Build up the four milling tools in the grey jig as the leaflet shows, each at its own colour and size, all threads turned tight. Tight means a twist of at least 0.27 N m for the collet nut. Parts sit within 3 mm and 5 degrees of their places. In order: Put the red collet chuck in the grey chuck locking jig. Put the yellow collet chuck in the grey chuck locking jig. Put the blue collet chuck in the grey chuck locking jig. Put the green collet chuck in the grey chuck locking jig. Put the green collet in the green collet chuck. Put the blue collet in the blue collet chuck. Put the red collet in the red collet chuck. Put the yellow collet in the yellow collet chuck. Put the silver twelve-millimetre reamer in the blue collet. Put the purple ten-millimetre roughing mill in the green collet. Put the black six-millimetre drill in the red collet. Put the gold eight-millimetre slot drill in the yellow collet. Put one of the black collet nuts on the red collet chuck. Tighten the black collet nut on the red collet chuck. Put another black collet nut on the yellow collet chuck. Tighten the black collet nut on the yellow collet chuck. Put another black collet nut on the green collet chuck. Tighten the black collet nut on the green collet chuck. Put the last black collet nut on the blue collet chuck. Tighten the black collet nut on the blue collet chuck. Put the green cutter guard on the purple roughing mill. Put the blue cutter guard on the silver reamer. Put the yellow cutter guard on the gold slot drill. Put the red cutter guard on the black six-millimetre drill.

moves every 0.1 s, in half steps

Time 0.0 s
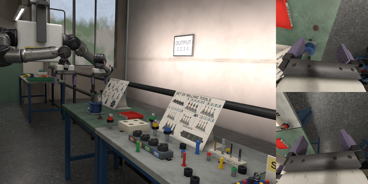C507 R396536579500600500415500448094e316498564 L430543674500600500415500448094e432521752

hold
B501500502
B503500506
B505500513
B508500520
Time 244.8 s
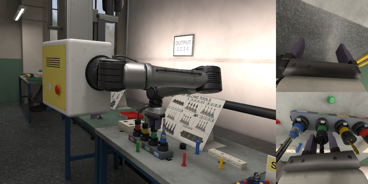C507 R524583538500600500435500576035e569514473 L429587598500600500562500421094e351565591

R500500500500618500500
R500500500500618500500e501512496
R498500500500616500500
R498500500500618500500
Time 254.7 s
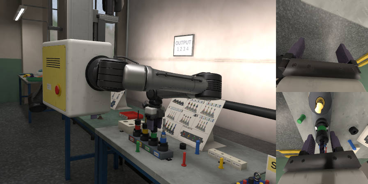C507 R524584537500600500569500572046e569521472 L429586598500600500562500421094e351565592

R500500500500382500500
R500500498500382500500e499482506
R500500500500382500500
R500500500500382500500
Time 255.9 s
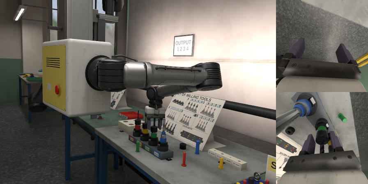C507 R524584537500600500403500477046e568511474 L428587598500600500562500421094e351565591

R500500500500474500500
hold
hold
hold
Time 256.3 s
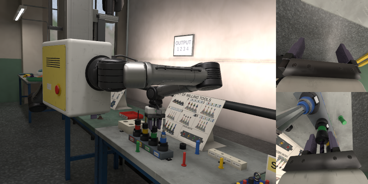C507 R524584537500600500404500472036e568511474 L428587598500600500562500421094e351565591

R500500500500508500500
R500500500500548500500
R500500500500592500500e500508498
R500500500500614500500
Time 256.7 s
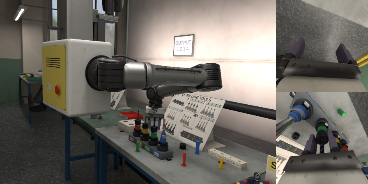C507 R524584537500600500401500517035e568512474 L428586598500600500562500421094e351565591

R500500500500618500500
R500500500500618500500e501514496
R500500500500618500500
R500500500500618500500
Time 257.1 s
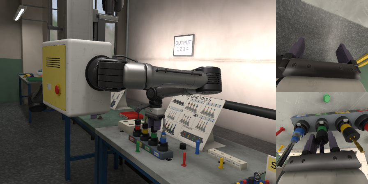C507 R523584537500600500450500586035e569515473 L428586599500600500562500421094e351565591

R500500500500618500500e501512496
R500500500500618500500
R500500500500618500500
R500500500500618500500
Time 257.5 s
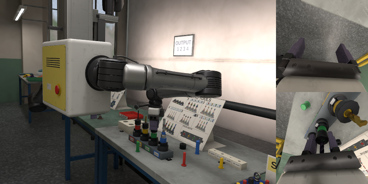C507 R523584538500600500534500594035e569519472 L428586598500600500562500421094e351565591

R500500498500616500500e501512494
R500500498500618500500
R500500498500618500500
R500500498500616500500
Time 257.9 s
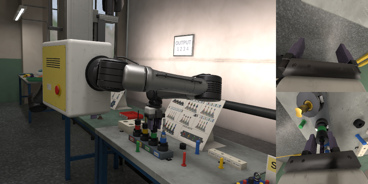C507 R524584538500600500594500534035e569522471 L428586599500600500562500421094e351565592

R500500498500616500500e499516496
R500500498500618500500
R500500498500618500500
R500500498500618500500e496520497
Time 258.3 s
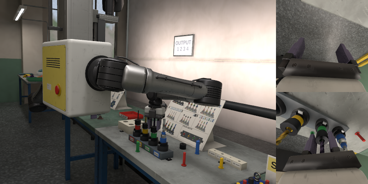C507 R524584538500600500587500450035e568527470 L428586599500600500562500421094e351565592

R500500498500618500500
R500500500500618500500
R500500500500618500500e496518497
R500500500500616500500
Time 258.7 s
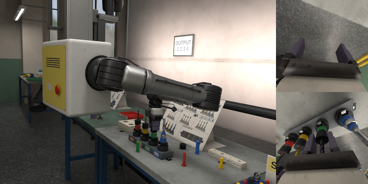C507 R524584538500600500517500402035e568531469 L428586598500600500562500421094e351565591

R500500500500608500511
R500500500500570500500
hold
hold
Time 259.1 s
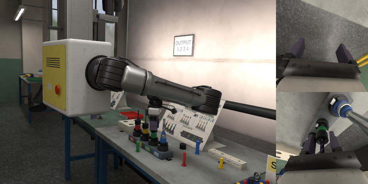C507 R524584538500600500476500403046e567534468 L428587598500600500562500421094e351565591

hold
hold
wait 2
R500500500500452500500e504484503
R500500500500404500500
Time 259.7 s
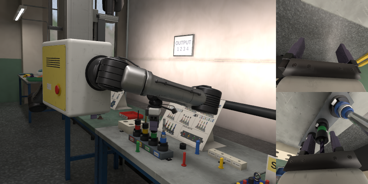C507 R524584537500600500490500401046e567533469 L428587598500600500562500421094e351565591

R500500500500384500500
R500500500500382500500
R500500500500382500500e506474503
R500500500500384500500
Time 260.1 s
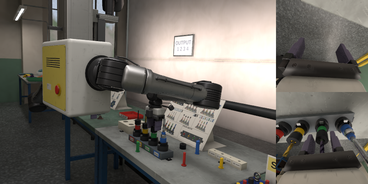C507 R524584537500600500569500428046e568528470 L428587598500600500562500421094e351565591

R500500500500384500500
R498500500498382500500
R498500500498382500500e503476507
R500498500500382500500
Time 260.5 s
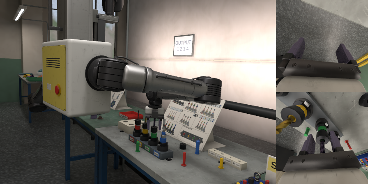C507 R523584537500600500600500505046e568524471 L428587598500600500562500421094e351565592

R502498500500382500500
R500500498500382500500
R500500500500382500500e501478504
R500500500500382500500
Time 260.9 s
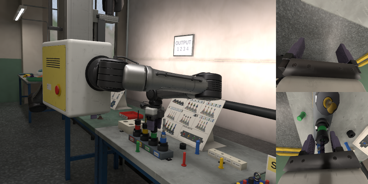C507 R523584537500600500559500580046e569520472 L428586598500600500562500421094e351565592

R500500500500384500500
R500500500500384500500
R500500500500382500500
R500500500500382500500e499478508
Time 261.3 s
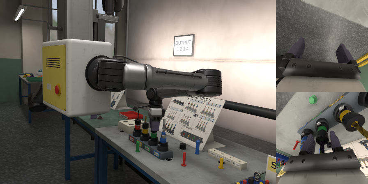C507 R524584537500600500477500597046e569517472 L428587598500600500562500421094e351565591

R500500500500384500500
R502500500500384500500
R500500500500382500500
R500498500500382500500
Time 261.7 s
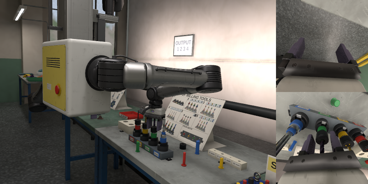C507 R524584537500600500411500545046e568514474 L428587598500600500562500421094e351565591

R500500500500384500500e499482506
R500500500500390500477
R500500500500430500500
R500500500500474500500
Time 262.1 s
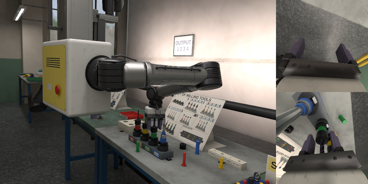C507 R524584537500600500403500474045e568511475 L429587598500600500562500421094e351565591

hold
hold
hold
R500500500500508500500
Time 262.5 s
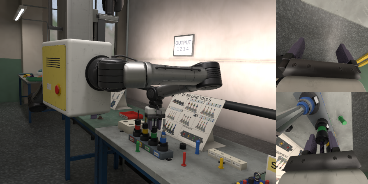C507 R524584537500600500404500472035e568511475 L428586598500600500562500421094e351565591

R500500500500546500500
R500500500500588500500
R500500500500606500500
R500500500500610500500e500508498
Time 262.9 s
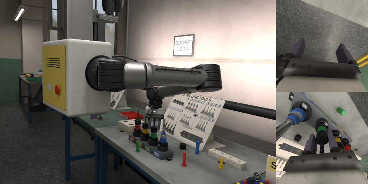C507 R524584537500600500403500525035e568513474 L428586598500600500562500421094e351565591

R500500500500610500500
R500500500500610500500
R502500500500610500500
R502500500500610500500e501510496
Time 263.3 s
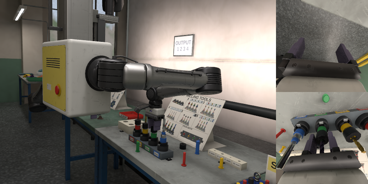C507 R523584537500600500452500588035e569516473 L428586599500600500562500421094e351565592

R502500500500610500500
R502500500500610500500
R502500498500610500500
R502500498500610500500
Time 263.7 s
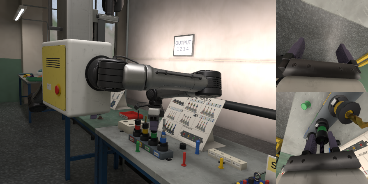C507 R523584538500600500531500595035e569519472 L428586599500600500562500421094e351565592

R502500498500610500500e498514498
R500500498500610500500
R500500498500610500500
R500500498500610500500e498514498
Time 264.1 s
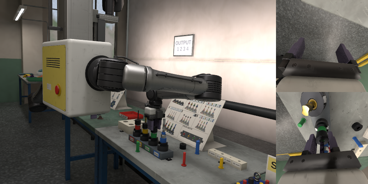C507 R524584538500600500590500543035e569523471 L428586599500600500562500421094e351565592

R500500498498610500500
R500500498498610500500
R500500498500610500500
R500500498500608500500e499514496
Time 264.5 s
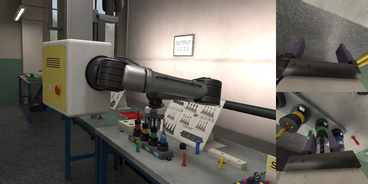C507 R524585538500600500593500464035e568527470 L428586599500600500562500421094e351565592

R500500498500594500500
R500500498500578500500
R500500498500572500500
R500500498500570500500
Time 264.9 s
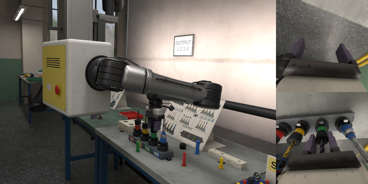C507 R524585538500600500554500416035e568530469 L428586599500600500562500421094e351565592

R500500498500572500500
R500500500500574500500e498508500
R500500500498574500500
R500500498500572500500
